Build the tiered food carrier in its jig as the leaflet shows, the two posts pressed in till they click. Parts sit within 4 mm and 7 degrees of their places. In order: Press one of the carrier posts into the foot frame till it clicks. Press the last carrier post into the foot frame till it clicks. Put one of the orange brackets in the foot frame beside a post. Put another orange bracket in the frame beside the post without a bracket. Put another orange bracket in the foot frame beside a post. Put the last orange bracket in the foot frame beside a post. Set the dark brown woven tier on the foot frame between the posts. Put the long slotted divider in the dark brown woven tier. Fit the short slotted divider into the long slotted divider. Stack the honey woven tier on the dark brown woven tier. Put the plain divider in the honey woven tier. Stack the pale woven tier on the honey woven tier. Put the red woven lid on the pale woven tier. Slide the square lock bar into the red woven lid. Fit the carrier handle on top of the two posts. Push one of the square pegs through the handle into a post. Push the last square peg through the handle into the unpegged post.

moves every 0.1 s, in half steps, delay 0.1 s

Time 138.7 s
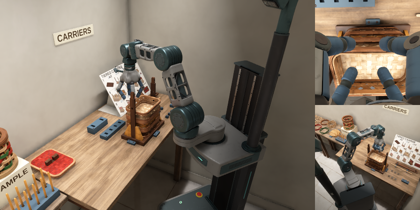C529 R461654551501600500596499529056t500463657i538500657m500538657r462500658e511580496

R407524453t500501500i498500500m500498500r502500500
R416528433501496503500
R422530423501496503500
R433530414500496500500
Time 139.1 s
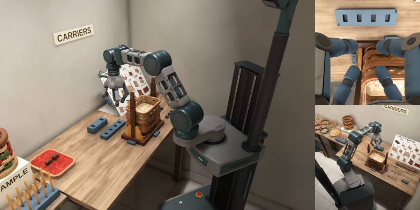C529 R442659540500600500595500531049t500466657i533500657m500533657r467500657e500586497

R441528409500496500500
R447530405499494502500
R451530402499494502500
R453530403
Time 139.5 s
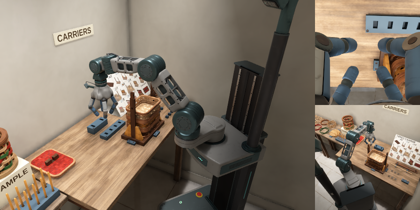C529 R429666521500600500594499534052t500465657i535500657m500535657r465500657e494590490

R455532402500496500500
R461532400500494500500
R461532398499494502500e482526455
R463534399499494502500
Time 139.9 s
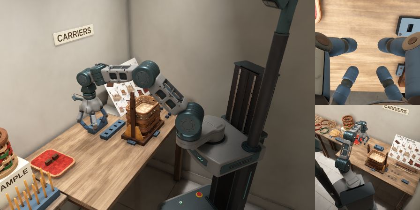C529 R420672499501600500593499537052t500465657i535500657m500535657r465500657e488593481

R465534400499494502500
R467534401500494500500
R469532401500496500500
R472532405499496502500
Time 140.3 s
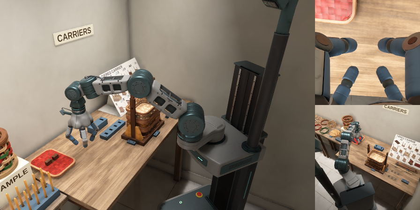C529 R412680478501600501591499541052t500465657i535500657m500535657r465500657e483600472

R473530412499496502500
R477526422500496500500
R480522435500496500500
R485516454
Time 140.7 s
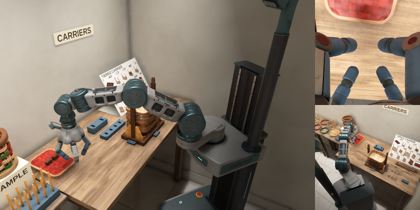C529 R407686460501600501590499543052t500465657i535500657m500535657r465500657e478607464

R491510470499498502500
hold
hold
hold
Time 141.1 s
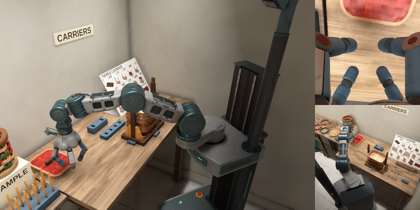C529 R405688455500600501590499545052t500465657i535500657m500535657r465500657e476610461

R500500500
B501500499
B509500493
B524500482
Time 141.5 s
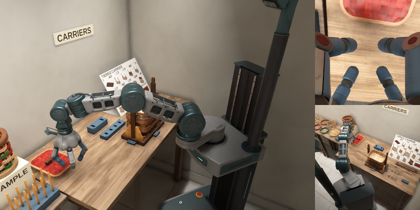C529 R405688455500600501590500544052t500465657i535500657m500535657r465500657e476610461

B539499470
R495504502 B548498462
B550498462
B544499469
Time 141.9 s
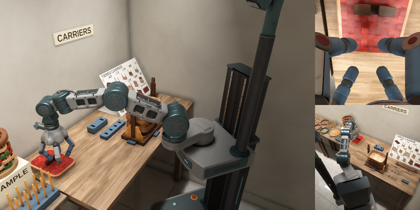C529 R385688465500600501593500536052t500465657i535500657m500535657r465500657e459610464

R501500498 B531499480
B514500490
R504496500
hold
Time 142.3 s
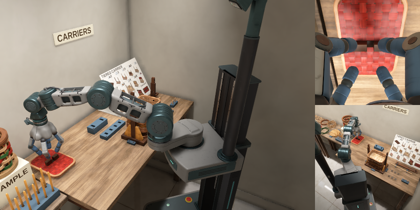C529 R373688471500600501595499531052t500465657i535500657m500535657r465500657e444610467

hold
hold
hold
hold
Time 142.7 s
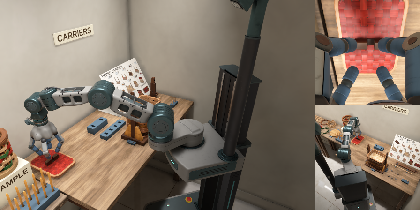C529 R373688471500600501595500531052t500465657i535500657m500535657r465500657e444610466

hold
R501512503
R499526506
R499542508
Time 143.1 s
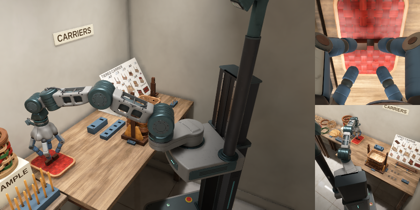C529 R374689471500600501595500531052t500465657i535500657m500535657r465500657e444610466

R500550509
R501546507
R501536503
R500524500
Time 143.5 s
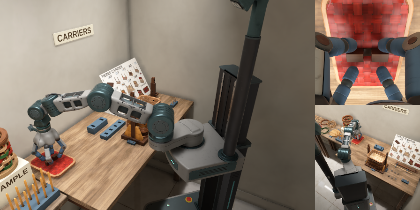C529 R374699473500600501595500531052t500465657i535500657m500535657r465500657e443614467

R500516500
R500508500
hold
hold
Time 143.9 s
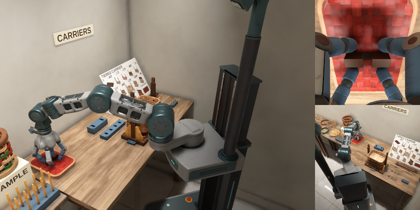C529 R374702473500600500595500531052t500465657i535500657m500535657r465500657e442615468

Rt500504500i496500500m500495500r504500500
R500504500500502500500
Rt500504500i495500500
R500504500500500500500t500504500i495500500m500495500r505500500
Rt500504500
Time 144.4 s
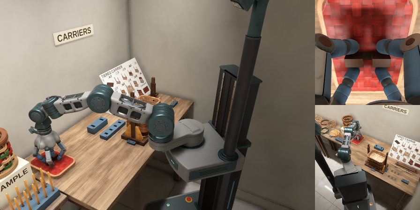C529 R374702472500600500595500530044t500469657i531500657m500532657r468500657e442615468

Rt500504500i495500500m500495500r504500500
Rt500504500i495500500m500495500r504500500
Rt500504500m500495500r504500500
Rt500504500i495500500m500495500r504500500
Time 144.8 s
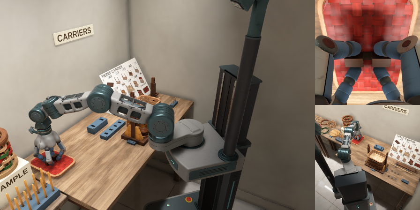C529 R374702472500600500595500531035t500473657i526500657m500527657r472500657e442615468

Rt500504500i495500500m500495500r504500500
Rt500505500m500495500r504500500
Rt500499500i501500500m500498500r504500500
Ri501500500m500501500r505500500
R500504500t500505498i492500497m500492497r507500497
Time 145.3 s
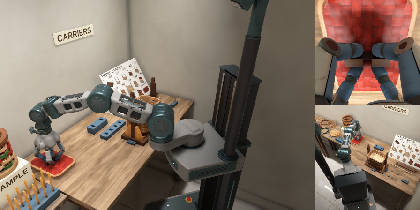C529 R374701473500600500595500530027t500477658i523500658m500523658r476500658e442615468

R500496500t500516493i477500489m500479489r519500490
R503484503t500524487i465500479m500467480r530500481
R513466516500494500500t500524486i465500477m500466477r533500478
R528454532500490500500m500466478r532500479
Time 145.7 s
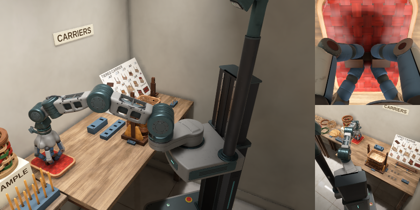C529 R374700473500600500595500531022t500480656i521500657m500520657r479500656e443615468

R543444551500486500500t500522488
R554440563500482500500
R561438570500478500500
R562440573501478498500
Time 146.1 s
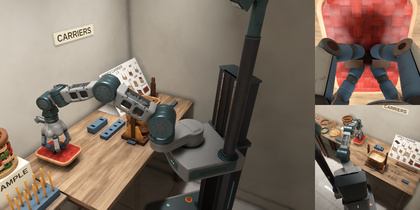C529 R382690482499600500592500540021t500480656i520500657m500520656r480500656e450603471

R562440573501478498500
R564442574499476497500
R566442574499474497500e550462522
R565442576501474498500e547468518
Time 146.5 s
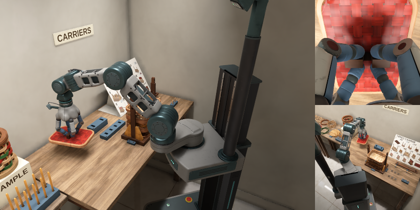C529 R395677497500600500583500555021t500480656i520500657m500520656r480500656e462592476

R562444573500474500500
R562446573500472500500
R564448574501470498500
R567448573501468498500
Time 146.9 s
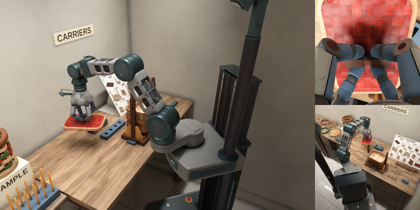C529 R409665513499600500571501571021t500480656i520500657m500520656r480500656e472584480

R567452571501464498500
R570456574501462498500
R572462575501458498500
R575468574498452499500
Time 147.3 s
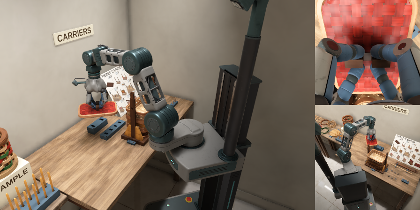C529 R424655528500600500550500586021t500480656i520500656m500520656r480500656e480579483

R579474574498448499500
R582482573501446498500
R581490570501444498500
R578494567501446498500
